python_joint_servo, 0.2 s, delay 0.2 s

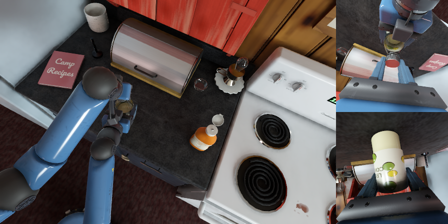R joints -26 34 71 -15 -41 16, 770 82 97, 87 25 -42, -27 96 0, 73. L joints -15 60 61 -14 -100 30, 769 82 202, 40 14 -91, -34 94 0, 36. Torso joints 670. Camera 531 -156 756, 41 10 -90, 44 -89 10
right.servo_j([-0.456, 0.600, 1.231, -0.254, -0.715, 0.271])
right.gripper.move(0.073)
left.servo_j([-0.270, 1.043, 1.070, -0.252, -1.746, 0.528])
left.gripper.move(0.036)
torso.move(0.670)

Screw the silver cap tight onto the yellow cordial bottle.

right.servo_j([-0.455, 0.600, 1.229, -0.249, -0.713, 0.272])
right.gripper.move(0.064)
left.servo_j([-0.163, 1.004, 1.149, 0.107, -1.728, -0.214])
left.gripper.move(0.000)
